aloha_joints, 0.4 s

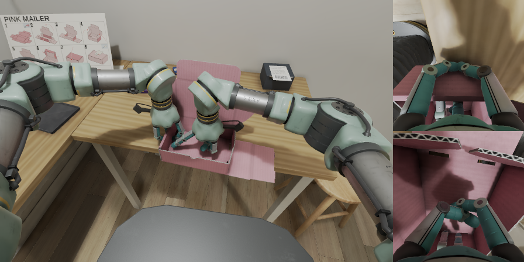R joints 78 6 -86 85 -141 115 67, 488 27 816, 0 -5 -100, -89 46 -2, 88, tips 0 29 101, -12 -7 121, -98 57 127. L joints 88 34 -101 94 -120 92 58, 524 170 817, 0 -2 -100, 91 42 -1, 3, tips 0 4 145, 6 -4 142, -15 -10 144. Torso joints 307. Base. Head 8 48. Camera 105 12 1340, 66 9 -75, 14 -99 0
[1.536, 0.589, -1.763, 1.639, -2.087, 1.605, 1.014, 0.02, 0.000, 0.004, 0.145, 0.006, -0.004, 0.142, -0.015, -0.010, 0.144, 1.357, 0.111, -1.507, 1.485, -2.467, 2.014, 1.168, 0.62, 0.000, 0.029, 0.101, -0.012, -0.007, 0.121, -0.098, 0.057, 0.127, 0.307, 0.000, 0.000, 0.000, 0.140, 0.839]

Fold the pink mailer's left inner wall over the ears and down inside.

[1.535, 0.589, -1.763, 1.638, -2.086, 1.605, 1.014, 0.00, 0.000, -0.012, 0.135, -0.008, 0.004, 0.132, 0.000, 0.000, 0.135, 1.327, 0.077, -1.517, 1.435, -2.483, 1.983, 1.171, 0.62, 0.000, 0.028, 0.102, -0.013, -0.007, 0.119, -0.098, 0.056, 0.127, 0.307, 0.000, 0.000, 0.000, 0.141, 0.839]
